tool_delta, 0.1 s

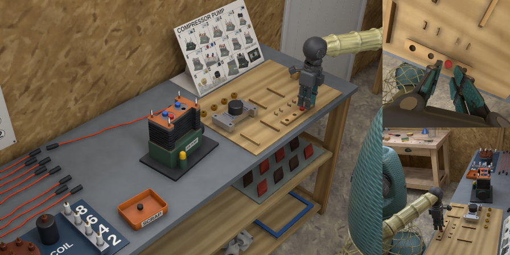R 436 1128 1600, 0 100 0, 62 0 78, 28. Camera 1197, -1 62 79, 100 1 0

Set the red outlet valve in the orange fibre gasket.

R501501511
